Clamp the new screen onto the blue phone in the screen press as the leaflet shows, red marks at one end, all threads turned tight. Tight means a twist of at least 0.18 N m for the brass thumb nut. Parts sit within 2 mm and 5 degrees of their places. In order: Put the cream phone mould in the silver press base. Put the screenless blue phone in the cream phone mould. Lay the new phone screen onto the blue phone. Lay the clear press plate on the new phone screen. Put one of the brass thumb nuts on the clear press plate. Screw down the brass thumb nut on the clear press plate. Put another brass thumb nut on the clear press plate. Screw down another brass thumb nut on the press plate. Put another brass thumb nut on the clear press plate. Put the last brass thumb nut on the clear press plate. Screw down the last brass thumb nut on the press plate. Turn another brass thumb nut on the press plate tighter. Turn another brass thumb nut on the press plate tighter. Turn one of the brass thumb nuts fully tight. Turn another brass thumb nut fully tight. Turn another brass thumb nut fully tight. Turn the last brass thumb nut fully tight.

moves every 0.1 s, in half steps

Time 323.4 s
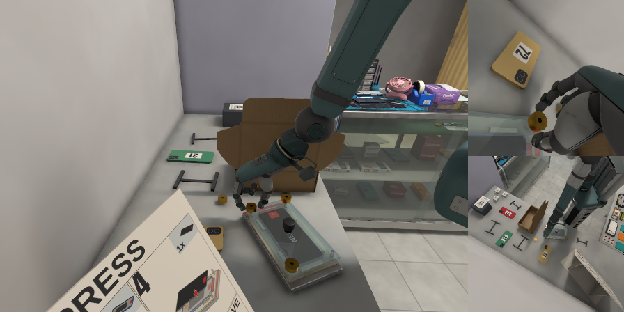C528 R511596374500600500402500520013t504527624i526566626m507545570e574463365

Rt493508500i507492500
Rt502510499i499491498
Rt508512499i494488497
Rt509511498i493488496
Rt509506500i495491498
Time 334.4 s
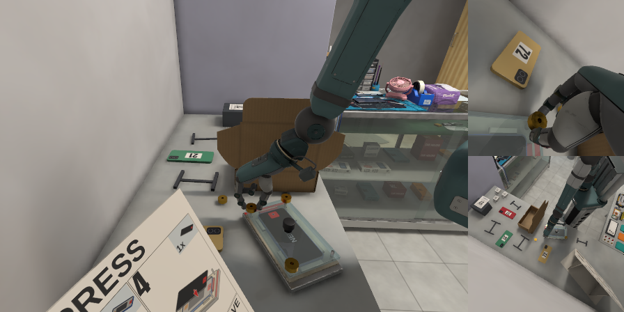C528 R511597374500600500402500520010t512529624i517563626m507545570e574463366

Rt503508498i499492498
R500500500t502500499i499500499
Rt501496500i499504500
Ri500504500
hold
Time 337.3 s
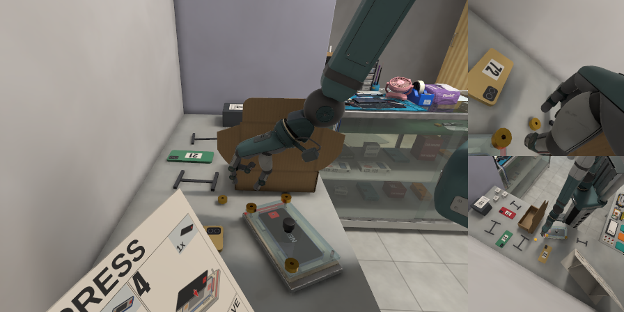C528 R507584381482598505405482523022t515521624i515573626m506544574e581457366

R482498542508508532500
R486500539507508529500
R488502534507506525500
R492502525506504518500
R495500517504502510500
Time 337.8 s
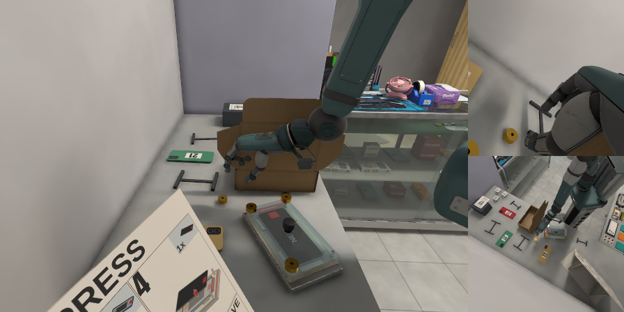C528 R503584389462592512412461527022t515521624i515573626m506544574e576463371

R498500510502502505500
hold
hold
hold
R495510502497500492500
R485520505495500485500
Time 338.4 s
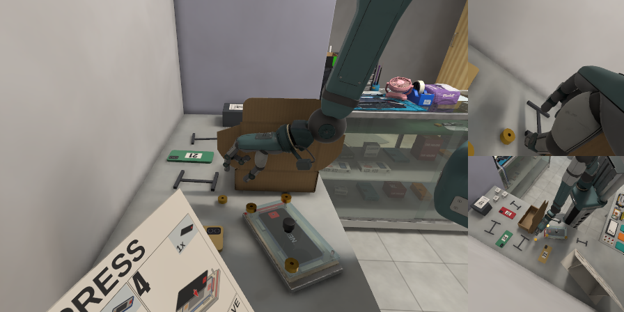C528 R503585390463592512412461527022t515521624i515573626m506544574e575464372

R480526507493500480500
R478528506492500477500
R478530506493500475500
R478532506493500475500
R477534508493500475500
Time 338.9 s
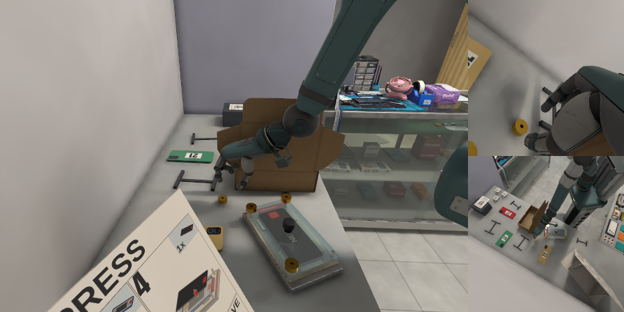C528 R498592392480598506407479529022t515521624i515573626m506544574e572467373

R477534508492500477500
R480540507494500478500
R482546506494500482500
R488542504496500490500
R496532500
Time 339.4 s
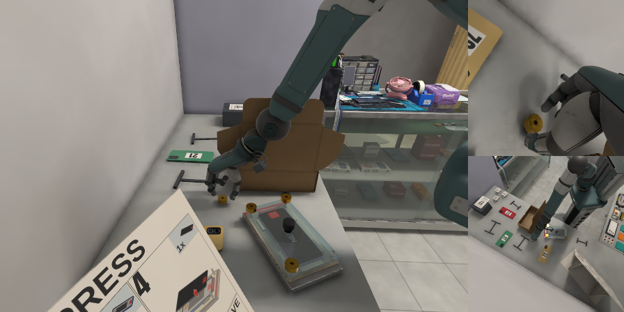C528 R493604393500600500405500530022t515521624i515573626m506544574e566476375

R500518500500500500500
R502506501
hold
hold
Rt500506500i500494500
hold
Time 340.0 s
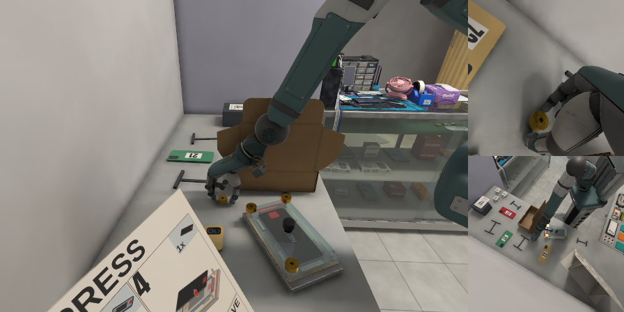C528 R493606393500600500405500530021t515522624i515572626m506544574e565477375

Ri500494500
Rt500504500i500494500
Rt500504500i500494500
Rt500504500i500494500
Rt500501500i500497499
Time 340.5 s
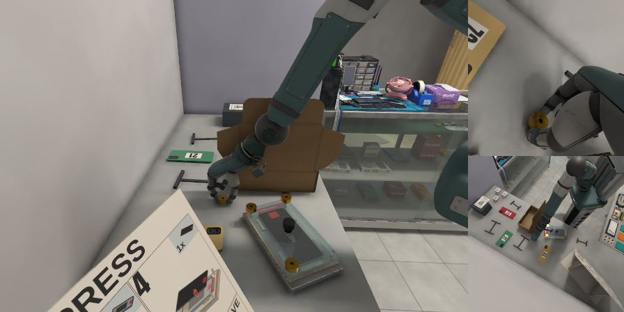C528 R493606393500600500405500530011t515528625i515564626m506544574e565477375

Rt501506498i501493497m500500498
Rt501512497i502488496m500500497
Rt501514496i502488496
Rm500500497
Rm500500497
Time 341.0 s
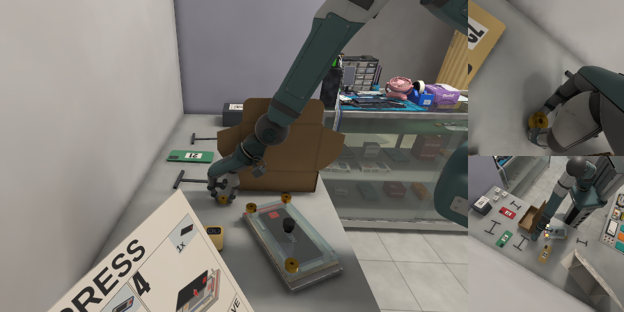C528 R493606393500600500405500530009t515529624i516563625m506544571e565477375

R500496500i501488497m500500497
R500476500m500500497
R502452501
R508430497t502512497i502487496m500500497
R520422493
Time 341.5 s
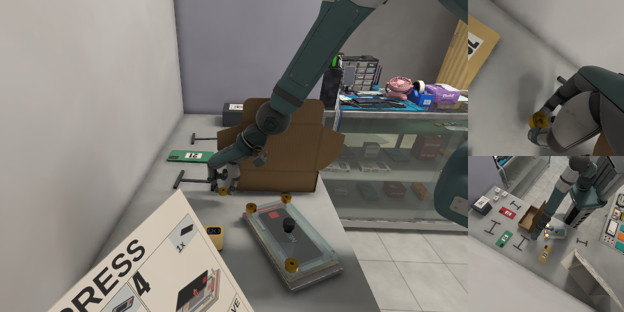C528 R494597393500600500405500530009t515529624i515563626m506544567e569471374

R547438485m500500497
R577464478
R593484474m500501498
R596494473
R594500472
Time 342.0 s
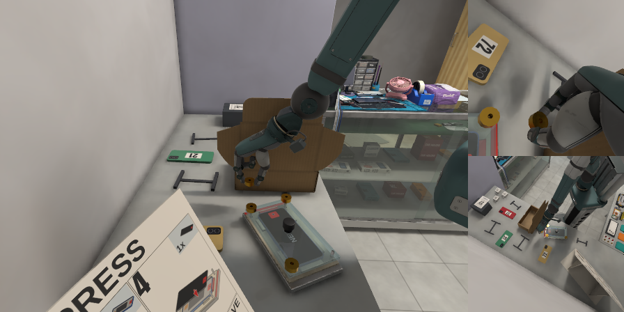C528 R513588387499600500405499530010t515529624i516563625m506545564e581458370

R591500473
R582500476
R569500481
R549502486
R532500490
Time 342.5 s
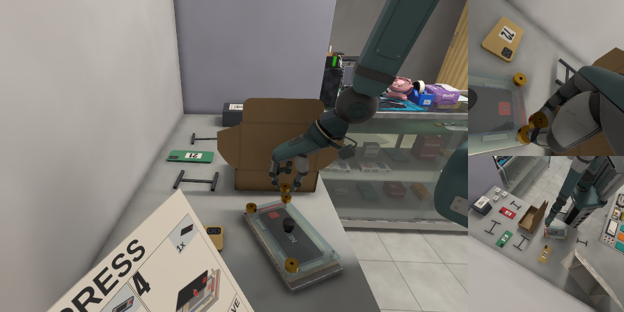C528 R532588382499600500405499530010t515529624i516563625m506545563e589452368

R518500494
hold
hold
hold
B496500503
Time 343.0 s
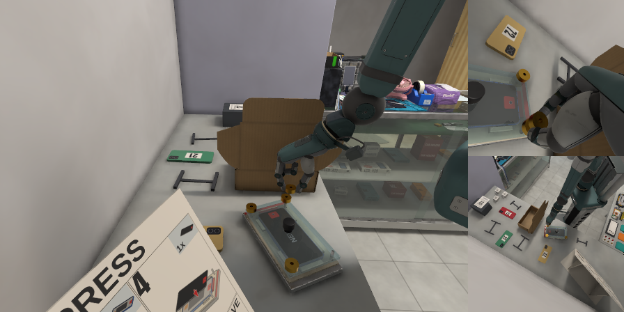C528 R534588381500600500405500530010t515529624i516563625m506545563e589452367

B484500513
B467499525
R502496494500500500500 B454499536
B448498539
B450498538
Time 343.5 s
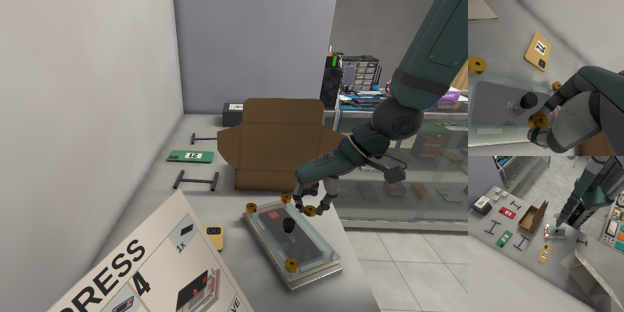C528 R541588361500600500403500523010t515529624i516563625m506545563e599452349

B460499530
B476500517
R500502504
hold
hold
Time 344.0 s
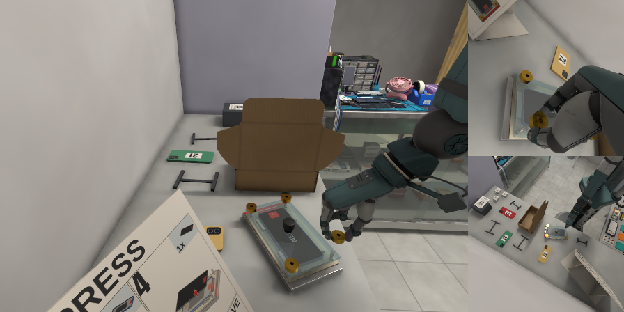C528 R549588343500600500401500515010t515529624i516563625m506545563e606452338

hold
R501498498
hold
hold
hold
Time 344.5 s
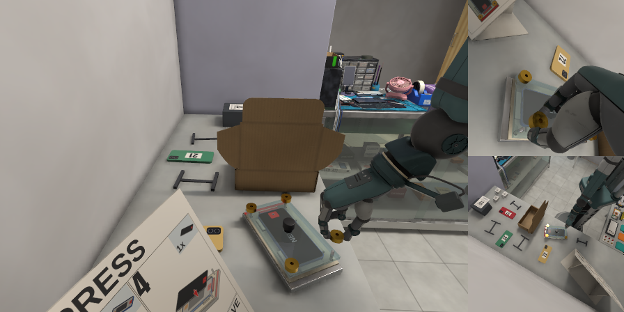C528 R549588343500600500401500515010t515529624i516563625m506545563e606452338

R503514499
R502530501
R500532500
R500524500
R502512501
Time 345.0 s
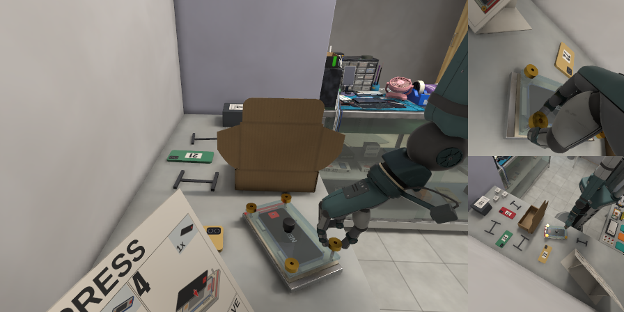C528 R549594343500600500401500515010t515529624i516563625m506545563e600456339

R502504501
hold
hold
R501504498
R501508498
R500508500
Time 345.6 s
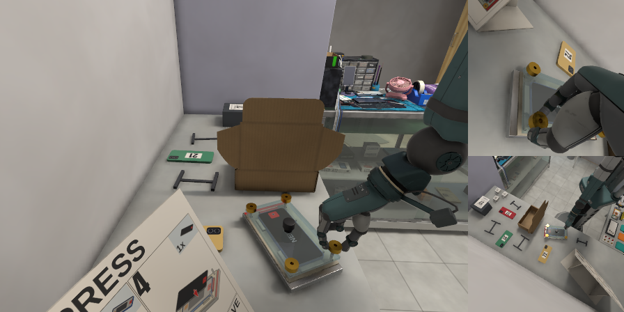C528 R549595343500600500401500515010t515529624i516563625m506545563e598457339

R500506500
R500504500
hold
hold
Rt501510497i501490497m500500501
Rt500500499i500500499m500500502
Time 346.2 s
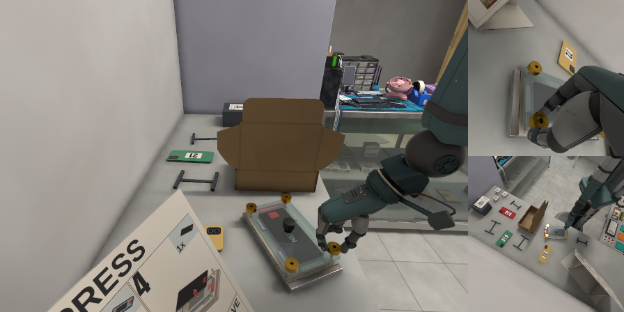C528 R549596343500600500401500515010t515529624i516563626m506545564e598457339

Rt500495500i501505500m500500503
Rt496496500i504504500
Rt490499500i509500500m500500502
Rt486504500i513495500m500500502
Rt487507500i512493500
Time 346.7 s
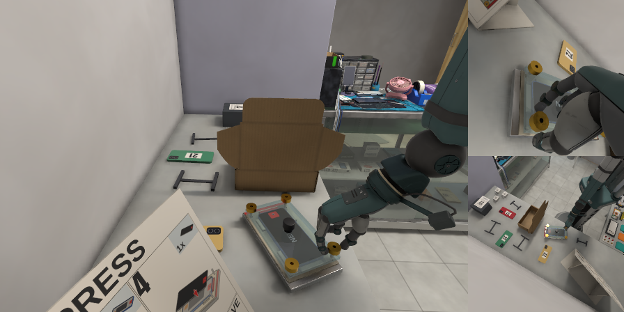C528 R549596343500600500401500515012t504527624i527564626m506545567e598457339

Rt494508500i506492500m500500502
Rt503510500i499491499
Rt509512499i494488497
Rt511508500i494490497m500500501
Ri494491497
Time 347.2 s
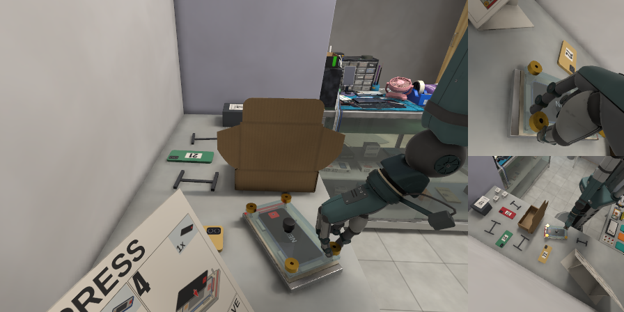C528 R549596343500600500401500515001t503535625i529558626m506545569e598457339

Rt510506499i494492497
Rt510507498i493492496
Rt511507497i493492496
Rt512508497i494491496
R502500501t511510497i494490496
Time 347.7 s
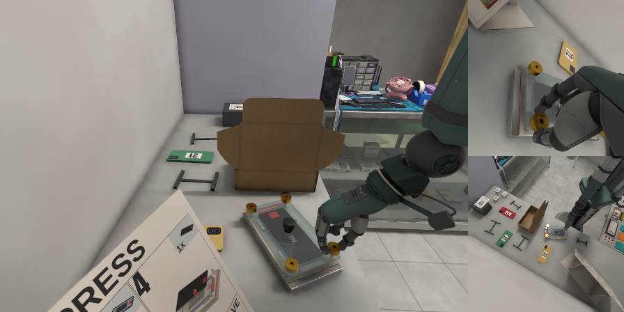C528 R549596343500600500401500515007t508531624i522562626m506545570e598457339

Rt511511497i495489496m500500501
hold
Rt505500500i497499500
Rt503498500i498502500
Rt502495500i499504500
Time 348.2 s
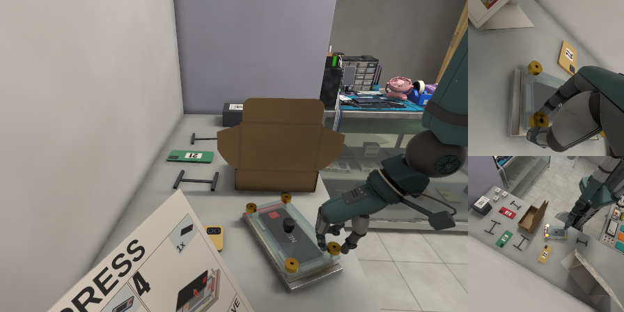C528 R549596343500600500401500515012t516528625i515565626m506545570e598457339

Rt499496499i501503499
Rt493498499i507501499
Rt486503500i512497500
Rt484507500i514493500
Rt490508500i510492500
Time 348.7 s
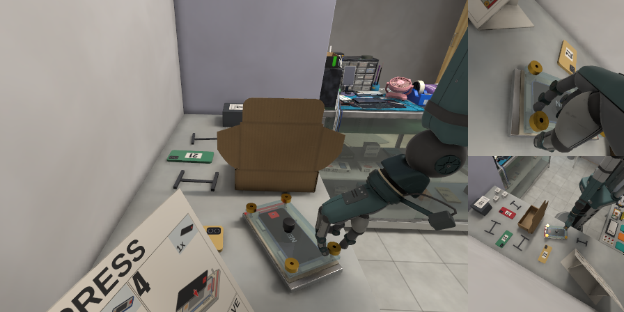C528 R549596343500600500401500515012t504527625i527565626m506545571e598457339

Rt499510499i502491499
Rt506511499i495489498
Rt509512499i493488497
Rt510507499i494491497
hold
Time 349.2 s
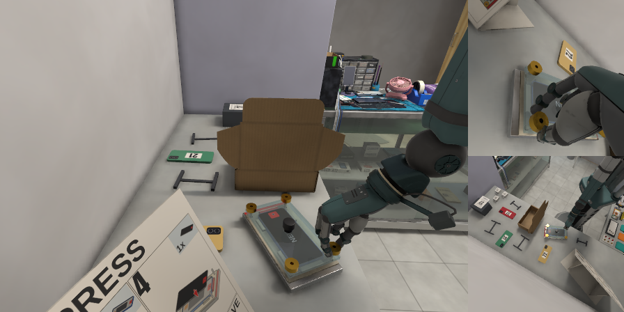C528 R549596343500600500401500515002t503535624i528559626m506545571e598457339

Rt510506498i494491496
Rt511507498i494491496
Rt512508498i493491496
Rt512509497i493490496
Rt512510497i494489496
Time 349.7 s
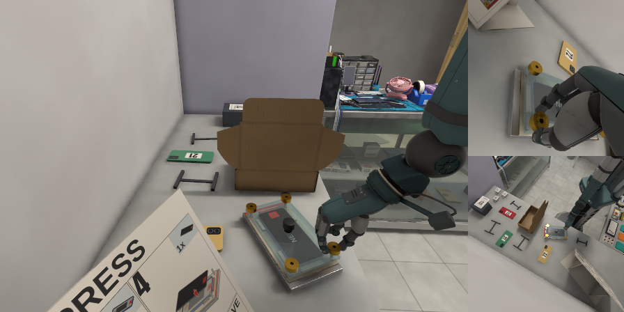C528 R549596343500600500401500515008t509531625i521563626m506545571e598457339

Rt511511496i496488496
hold
Rt503499500i498500500
Rt502496500i499503500
Rt500495500i499504500
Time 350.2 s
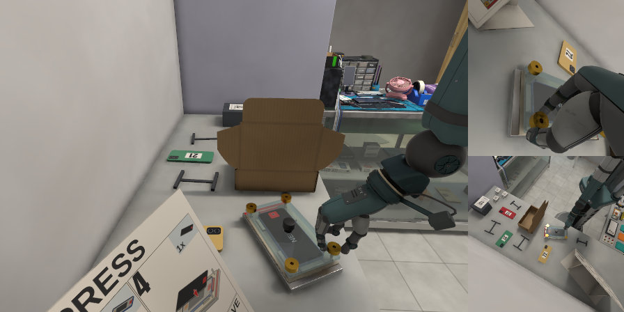C528 R549596343500600500401500515013t517527624i515566626m506545571e598457339

Rt495497499i504502499
Rt488501500i510499500
Rt484506500i514495500
Rt487507500i513493500
Rt495509500i505491499
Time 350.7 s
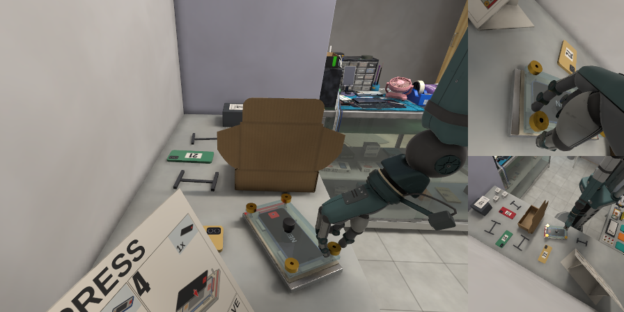C528 R549596343500600500401500515010t501529624i529563626m506545571e598457339

Rt504511499i498489498
Rt509512499i493488497
Rt510507499
Rt510506499i494491497
Ri494491497
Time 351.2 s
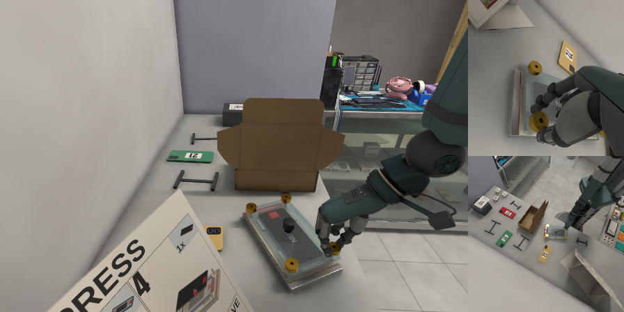C528 R549596343500600500401500515003t504534624i528559626m506545571e598457339

Rt511507498i494491496
Rt511508498i493491496
Rt512509497i493491495
Rt512510497i494490496
Rt511511496i495488496
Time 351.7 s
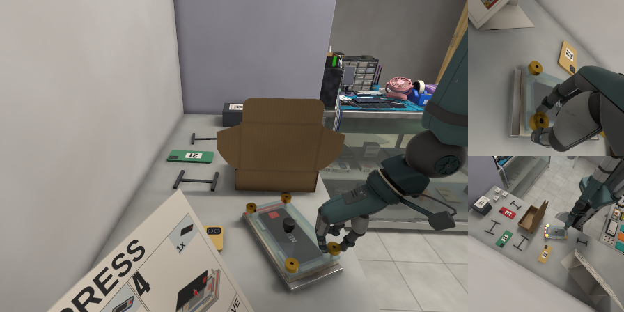C528 R549596343500600500401500515009t510530624i520563626m506545571e597457339

Rt509512496
Rt504500500i497499500
Rt503497500i499502500
Rt501495500i499503500
Rt498496499i502502499
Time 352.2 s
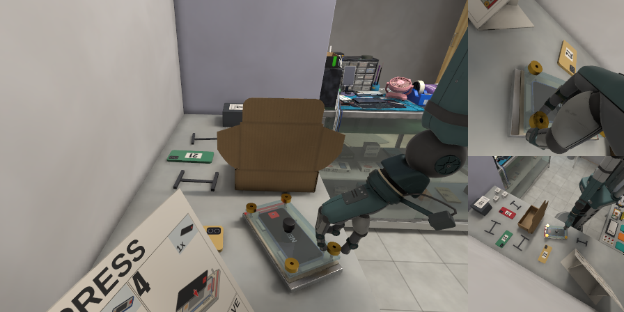C528 R549596343500600500401500515015t517526624i515567626m506545571e598457339

Rt491499500i508500500
Rt485504500i513496500
Rt485507500i514493500
Rt491508500i508492499
Rt500510499i500491498
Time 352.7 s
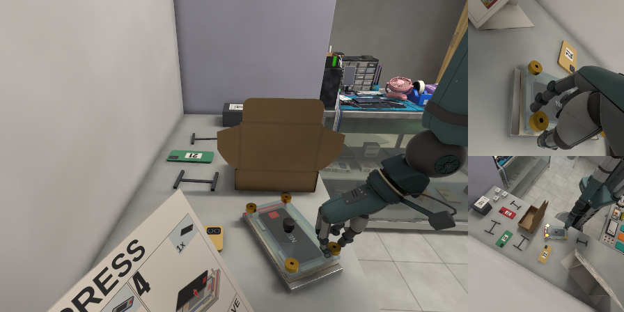C528 R549596343500600500401500515007t500530624i531561626m506545571e598457339

Rt508512499i495489497
Rt510512499i493488497
Rt510507500i494491498
Rt510506499i494491497
Rt511506498i494491496
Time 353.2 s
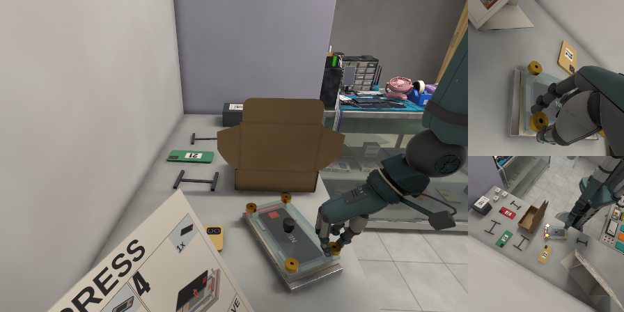C528 R549596343500600500401500515003t504534625i527559626m506545571e598457339

Rt511507498i493491496
Rt512508497i493491496
Rt512509497i494490496
Rt512511497i495489496
Ri496488496
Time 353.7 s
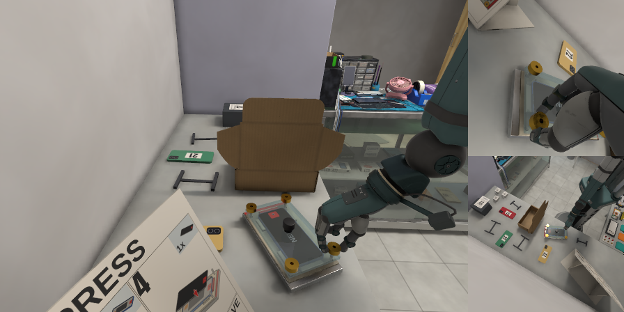C528 R549596343500600500401500515010t513529625i518564626m506545571e598457339

Rt508512496
Rt503498499i498501499
Rt501495500i499504500
Rt499495500i500503500
Rt494498500i506501500
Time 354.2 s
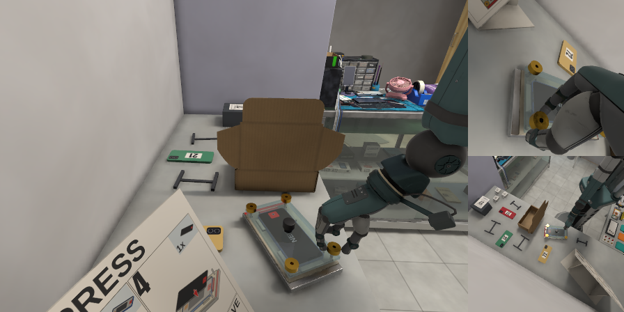C528 R549596343500600500401500515016t516525624i515567626m506545571e598457339

Rt488502500i512498500
Rt485506500i515494500
R500500500t488508500i511492500
Rt496509500i503491499
Rt505511499i496489497
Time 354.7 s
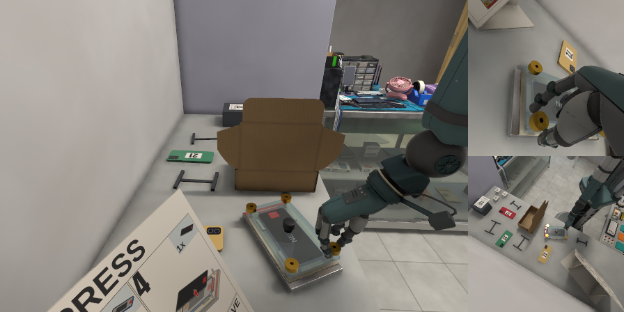C528 R549596343500600500401500515003t501533625i531559626m506545571e598457339

Rt509512498i493488496
Rt510507499i494490497
Ri494491497
Rt510507499i494491497
Rt510507498i493491496
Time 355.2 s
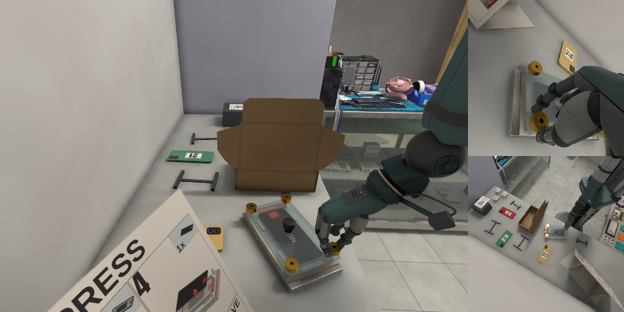C528 R549596343500600500401500515004t504533625i527560626m506545571e597457339

Rt512508498i493491496
Rt512509497i493490496
Rt512510497i494489496
Rt511511496i495488496
hold
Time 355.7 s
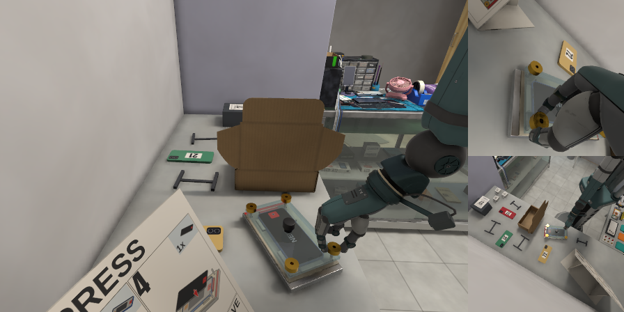C528 R549596343500600500401500515010t513529625i517564626m506545571e597457339

Rt504500499i498500499
Rt502496500i499503500
Rt501496500i500504500
Rt496497500i503502500
Rt490500500i510499500
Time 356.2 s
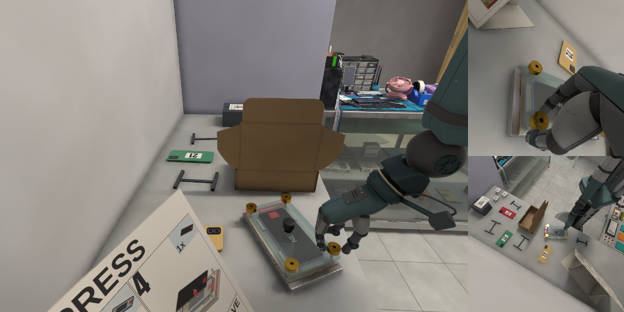C528 R549596343500600500401500515016t515525624i517567626m506545571e597457339

Rt485504500i514495500
Rt486507500i513493500
Rt493509500i506492499
Rt502511499i499490498
Rt508512499i494488497
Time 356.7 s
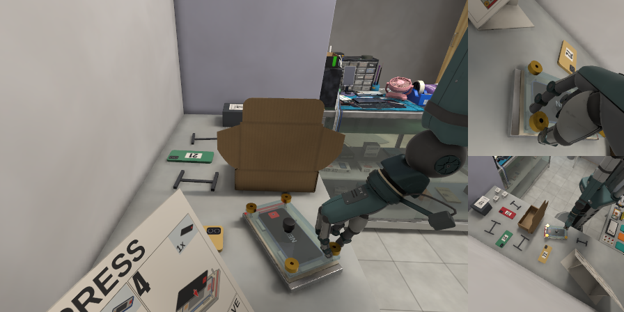C528 R549596343500600500401500515002t501535624i530558625m506545571e598457339

Rt511508499i494490497
Ri494491497
Rt510507499i494491497
Rt510507498i493491496
Rt511507498i493491496
Rt512508497i493491496
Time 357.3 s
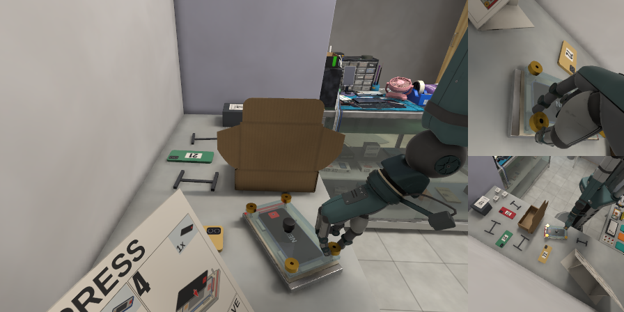C528 R549596343500600500401500515005t505533624i526560626m506545571e597457339

Rt512509497i494490496
Rt511511497i494489496
Rt510512496
Rt505500500i497499500
Rt503498500i499501500
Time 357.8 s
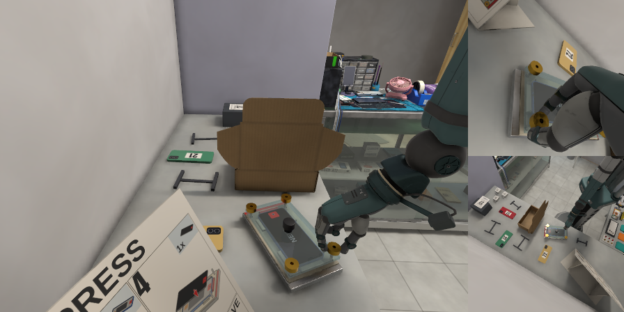C528 R549596343500600500401500515010t516529625i515564626m506545571e597457339

Rt501495500i499503500
Rt498496499i501503499
Rt492498499i507501499
Rt486503500i513497500
Rt485507500i515493500
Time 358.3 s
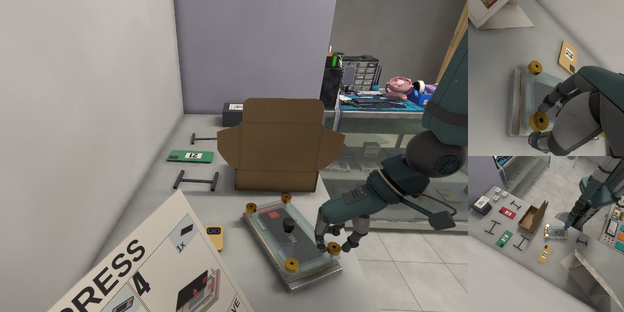C528 R549596343500600500401500515015t509525624i522567626m506545571e598457339

Rt490508500i509492500
Rt499510500i502491499
Rt506511499i495489497
Rt509512499i493488497
Rt510507499i494491497
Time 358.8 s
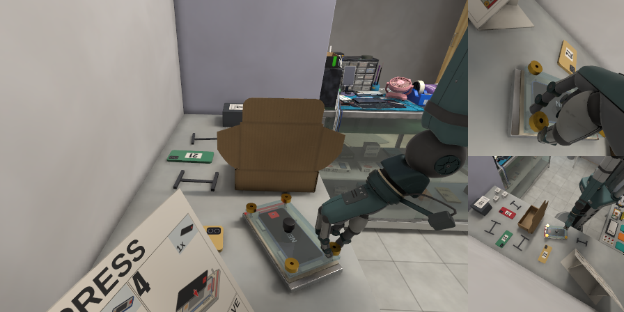C528 R549596343500600500401500515001t502535624i530558626m506545571e597457339

Ri494491497
Rt510506498i494491496
Rt511507498i493491496
Rt512508498i493491496
Rt512509497i493490496
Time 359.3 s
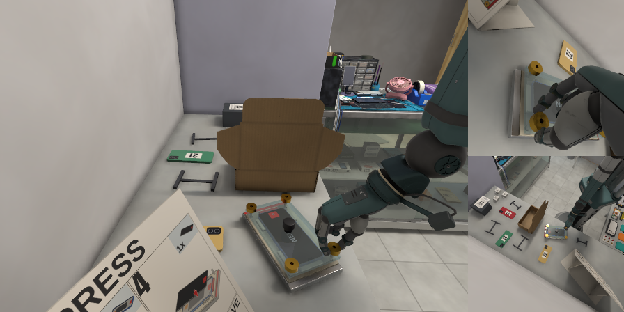C528 R549596343500600500401500515007t507531624i523562626m506545571e597457339

Rt512510497
Ri496488496
Rt508512496
R502500501t504499499i498500499
Rt502496500i499503500
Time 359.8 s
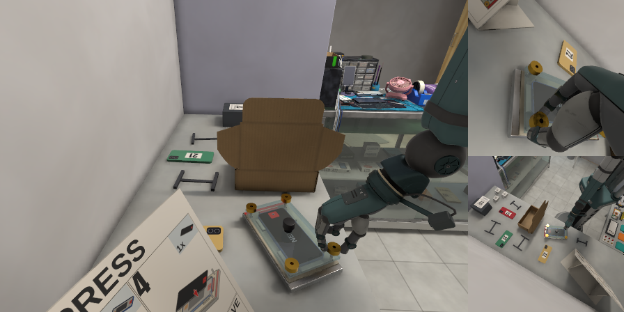C528 R549596343500600500401500515010t516529625i515564626m506545571e597458339

Rt500495500i499504500
Rt495497500i504502500
Rt488501500i510499500
Rt485506500i515495500
Rt487508500i513493500
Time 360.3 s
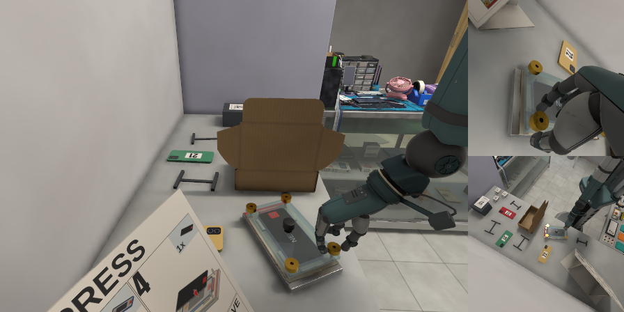C528 R549596343500600500401500515014t506527625i525566626m506545571e597457339

Rt495509500i505491499
Rt503510499i497489498
Rt509512499i493487497
Rt511507499i494490497
Ri494491497
